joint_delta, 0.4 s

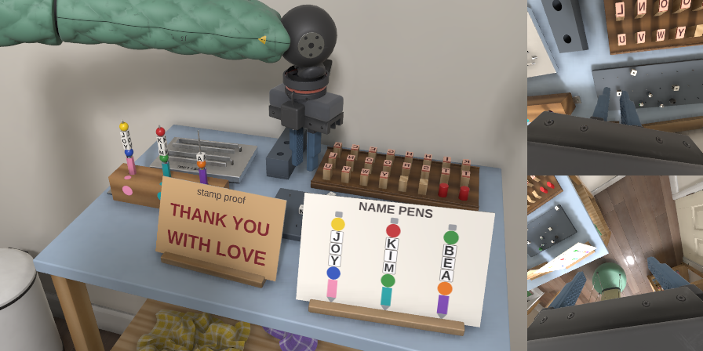R joints 121 50 -96 103 -67 102 -125, 717 -256 328, 0 0 -100, 0 -100 0, 110. L joints 111 37 -112 95 -74 80 -134, 830 170 95, -1 0 -100, -12 -99 0, 19. Torso joints 486. Camera 154 -184 553, 71 46 -54, 52 -85 -3

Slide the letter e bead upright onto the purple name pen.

R500500500502500500501500 L465456496466482468462500 T501
